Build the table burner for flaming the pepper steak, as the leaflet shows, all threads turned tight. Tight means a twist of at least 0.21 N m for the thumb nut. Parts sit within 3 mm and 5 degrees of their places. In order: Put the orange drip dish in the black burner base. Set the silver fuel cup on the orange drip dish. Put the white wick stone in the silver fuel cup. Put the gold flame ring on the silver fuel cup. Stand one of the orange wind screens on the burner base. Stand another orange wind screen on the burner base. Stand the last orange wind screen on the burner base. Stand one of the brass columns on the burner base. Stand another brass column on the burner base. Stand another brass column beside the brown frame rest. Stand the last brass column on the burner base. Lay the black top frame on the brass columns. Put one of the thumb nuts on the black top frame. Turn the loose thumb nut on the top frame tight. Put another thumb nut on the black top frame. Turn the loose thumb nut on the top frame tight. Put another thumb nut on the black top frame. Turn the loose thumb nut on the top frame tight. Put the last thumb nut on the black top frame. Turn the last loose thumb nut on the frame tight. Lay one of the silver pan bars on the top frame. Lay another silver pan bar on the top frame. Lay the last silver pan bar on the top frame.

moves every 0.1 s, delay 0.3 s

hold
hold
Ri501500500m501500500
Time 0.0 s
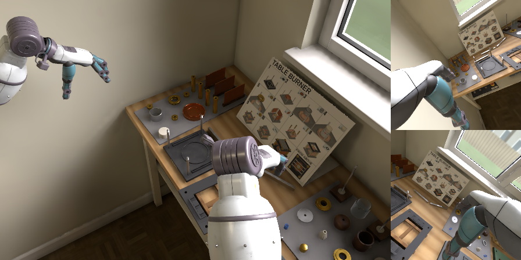C549 R541702380500600499580500560119t521486652i530630654m506630655e520700263 L410691468499600500421499439119t521514652i530370654m506370654e306710427

Ri503500500m502500500
Rm503500500
Ri503501500
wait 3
R499501499500499500500i500497501 L500500498
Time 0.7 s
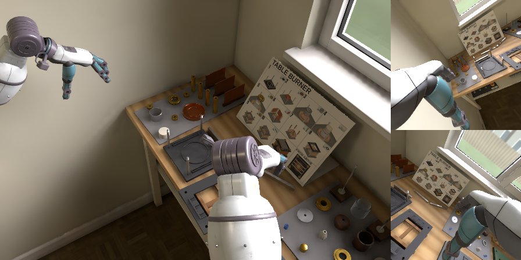C549 R541702380500600499580500560119t521486652i534630654m509630655e520700263 L410691467499600500421499439119t521514652i530370654m506370654e306710427

R494505495500496500500t500503501i500496501m500496500 L503502490500503500500t500497501i500503501m500504500
R488511490500491500500t500507502 L506505479500507500500t500493501i500507501m500507500
R481517483500486500500t500501500m500499500 L510508464500512500500t500490501i500510501m500510500
R477522478500482500500t500502500i500499500m500498500 L512510454500515500500t500489500i500510500m500511500
R474524475500479501500t500499500i499500500m500499500 L513511448500517500500t500490500i500510500m500511500
R473525475500479501500 L514512447500517500500t500490500i500510500m500511500
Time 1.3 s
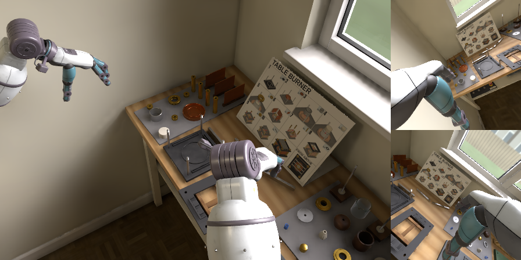C549 R537705378500600499575500567116t521490653i534626655m509627654e520704257 L411693462499600500417499444112t522508653i530376655m506375654e306712426

R473524476500479501500i500501500e499518464 L514512447499517500500t500489500i500510500m500511500
R472525477500479501500e498516465 L514512447499517500500t500489500i500510500m500511500
R473525476500479501500 L514512447499517500500t500489500i500511500m500511500
R473526476500479501500 L514512447499517500500t500498500i500501500m500501500e517516498
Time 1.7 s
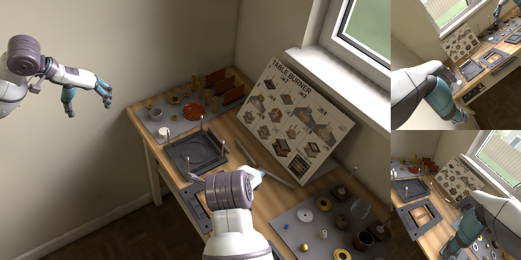C549 R527714368501600499553500585116t521490653i533626655m509626654e520712243 L416697442499600501407500464086t522495653i530389655m506389654e307717425

R473525476500479501500 L514512447499517500500t500488499i500507499m500504499e519517499
R473525476500479501500 L514512447499518500500t499500500i500502500m500502500e521516499
R473525476500479501500 L514512447499518500500t500497500i500504500m500505500e523514499
R473524477500479501500 L514511447499517500500t500493500i500505500m500503500e525514499
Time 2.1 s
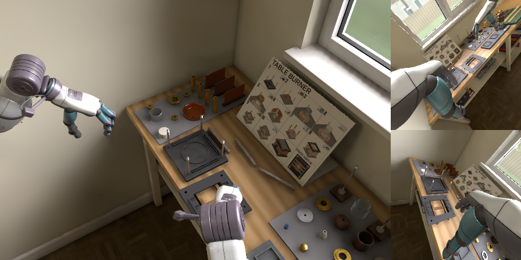C549 R516724359501600500527500596116t522490653i534627655m509626654e518718230 L422702421500600501401500487067t522486653i530398655m506398654e313723424

R473525477500479501500 L514512447499517500500t501482498i500512499m500505499e528514499
R474525477500480501500 L514512448499517500500t500499500i500501500m500501500e530515498
R479519482500483501500 L514511449499517500500t500507500i500496500m500499500e533514497
R485513487499488501500 L514511451499516500500m500498501
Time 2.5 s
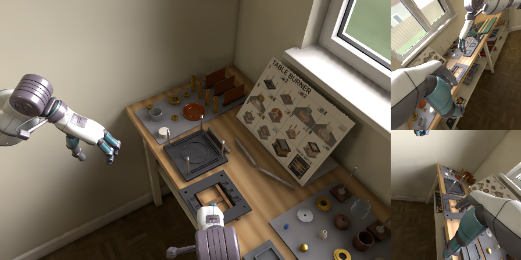C549 R505734350501600500498500600116t522490653i534627655m509626654e516723219 L427706399500600501401500511054t521478653i530405655m506403654e322728423

R492507494499494501500 L511509460499513500500
L507507473499509500500
R500500500 L503503487
R500500500 L501501495
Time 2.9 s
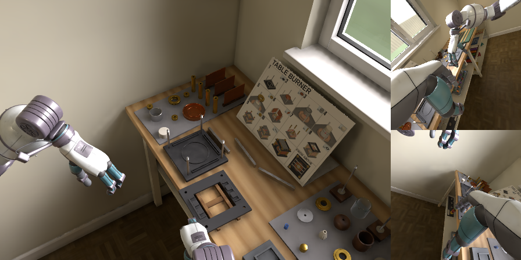C549 R497741343501600500477500597116t522490653i534627655m509626654e514726214 L432711379500600501406500533057t521480653i530404654m506403654e335733422

hold
L500500500500501500500
hold
hold
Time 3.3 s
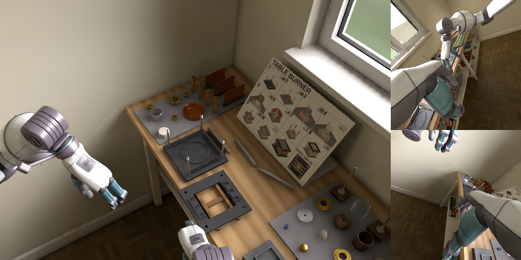C549 R497741343500600500477500597116t522490653i534627655m509626654e514726214 L434712374500600500408500538058t521481653i530403654m506403655e337734422

hold
B500500502
B500500509
B500500520
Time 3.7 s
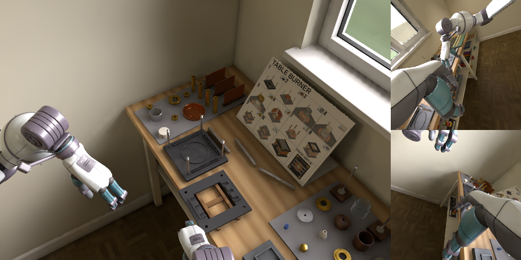C549 R497741343500600500477500597116t522490653i534627655m509626654e514726214 L434712374500600500408500539058t521481653i530403654m506403655e337734422

B500500532
B500500543
B500500553
B500500562
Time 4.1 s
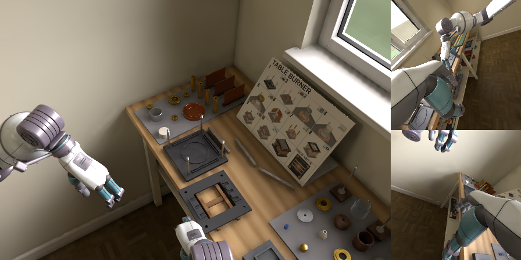C549 R493741349500600500472500596116t522490653i534627655m509626654e516726221 L429712377500600500406500535058t521481653i530403654m506403655e330734421

B500500569
B500500576
B500500581
B500500585
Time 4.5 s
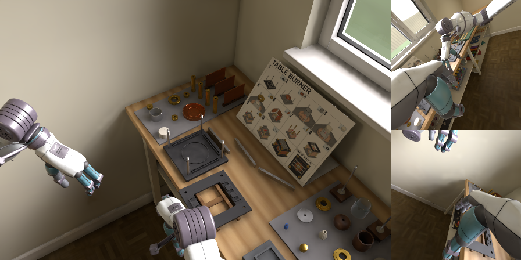C549 R477741370500600500457500590116t522490653i534627655m509626654e521726247 L409712387500600500402500519058t521481653i530403654m506403655e304734414

B500500586
B500500587
B500500586
B500500583
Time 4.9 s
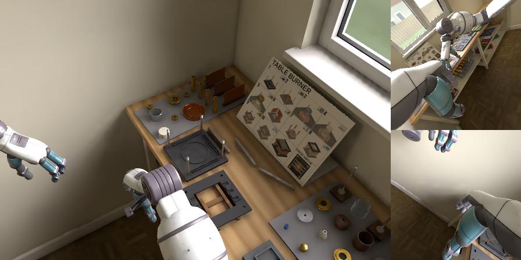C549 R449741394500600499437500578116t522490653i534627655m509626654e521726285 L379712395500600500400500496058t521481653i530403654m506403655e271734397

B500500579
B500500574
B500500567
B500500559
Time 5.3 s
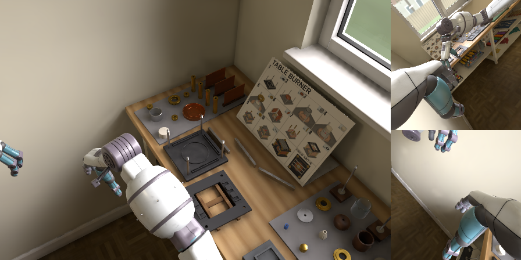C549 R417741411500600499421501561116t522490653i534627655m509626654e512726322 L348712396500600500404500473058t521481653i530403654m506403655e243734373

B500500549
B500500540
B500500529
B500500518
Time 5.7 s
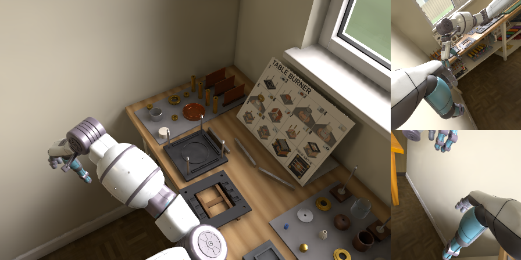C549 R391741419501600500411501547116t522490653i534627655m509626654e499726347 L326712392500600500410500457058t521481653i530403654m506403655e226734351

B501499507
B504496501
B511491499
B518484499
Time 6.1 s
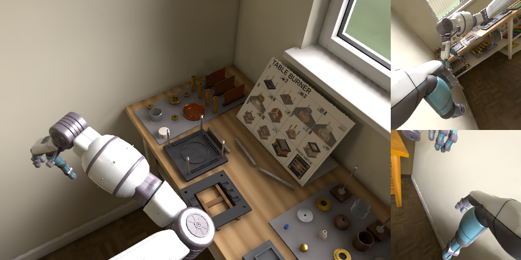C549 R382741420501600500409501541116t522490653i534627655m509626654e494726355 L319712390500600500413500451058t521481653i530403654m506403655e221734343

B525477500
B531472500
B536468500
B539465500
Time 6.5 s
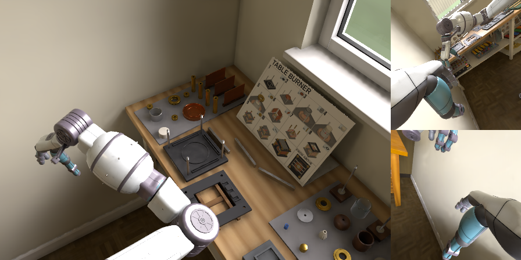C549 R387741426501600500409501542116t522490653i534627655m509626654e500726360 L324712396500600500412500452058t521481653i530403654m506403655e227734349

B541463500
B543462500
B543461500
B542462500
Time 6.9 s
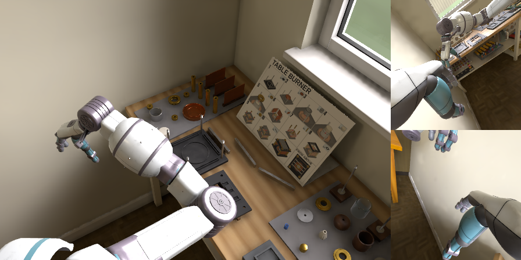C549 R402741441500600500409500541116t522490653i534627655m509626654e514726375 L338712411500600500413500452058t521481653i530403654m506403655e241734365

B539465500
B535469500
B529474500
B523479500
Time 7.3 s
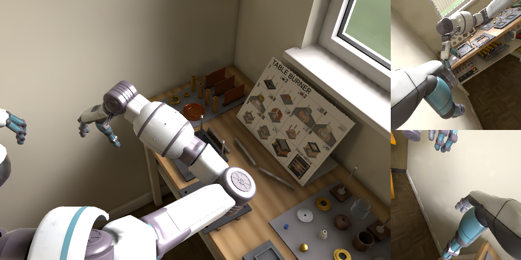C549 R417741458500600500409500542116t522490653i534627655m509626654e530726392 L354712428500600500412500452058t521481653i530403654m506403655e256734381

B517485500
B510491500
hold
hold
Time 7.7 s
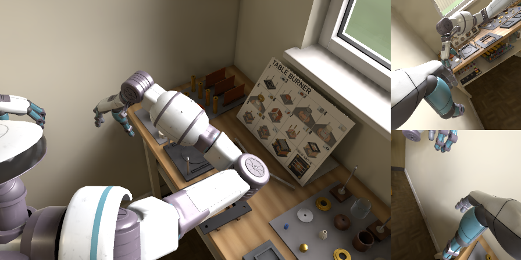C549 R427741468500600500409500541116t522490653i534627655m509626654e539726402 L363712438500600500412500452058t521481653i530403654m506403655e266734391

hold
hold
hold
hold
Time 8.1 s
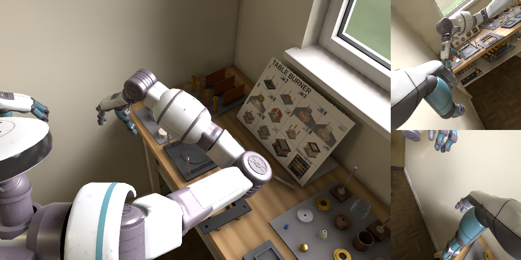C549 R427741469500600500409500541116t522490653i534627655m509626654e539726403 L364712438500600500412500452058t521481653i530403654m506403655e266734392

hold
hold
R502489501
R508482506
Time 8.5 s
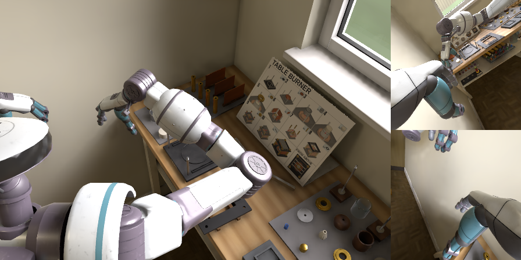C549 R427741469500600500409500542116t522490653i534627655m509626654e540726403 L364712439500600500412500452058t521481653i530403654m506403655e266734392

R524489517
R539505526
R549515532
R550516533500499500500
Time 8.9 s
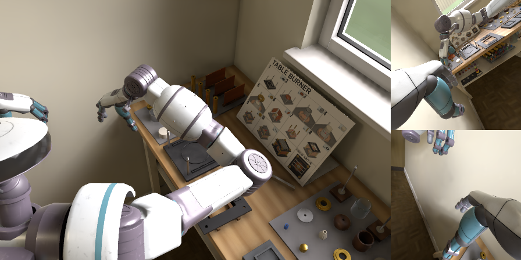C549 R431737472500600500409500541116t522490653i534627655m509626654e541723403 L364712439500600500412500452058t521481653i530403654m506403655e266734392

R549516533
R547515533
R548515533
R549516533
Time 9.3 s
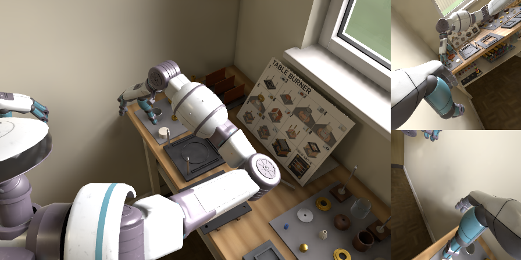C549 R450743484500600499409500540116t522490653i534627655m509626654e546723398 L364712439500600500412500452058t521481653i530403654m506403655e266734392

R549517533e502496500
R548516533501499499500e500495503
R548515533
R548515533
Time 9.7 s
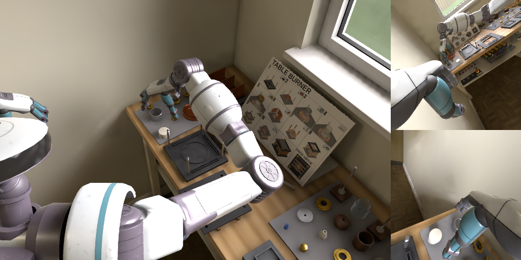C549 R470749498500600499408500540116t522490653i534627655m509626654e547722396 L364712439500600500412500452058t521481653i530403654m506403655e266734392

R548516533
R545516531500500499500
R533517523
R520516514
